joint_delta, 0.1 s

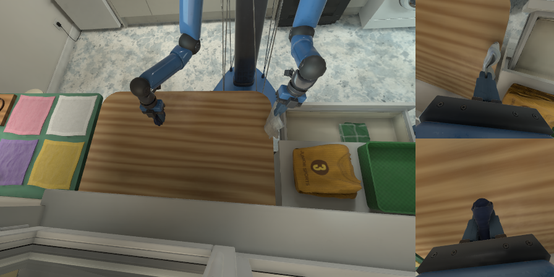R joints 29 16 93 4 -102 -28, 502 -433 225, 14 0 -99, 1 100 0, 22. L joints -7 6 116 15 -105 11, 495 108 289, 25 -28 -93, 8 96 -27, 3. Torso joints 673. Base. Camera 862 -76 1028, -31 -13 -94, -7 99 -12

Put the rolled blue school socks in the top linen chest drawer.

R501500499501500500498 L499500500499500500497 B500509500
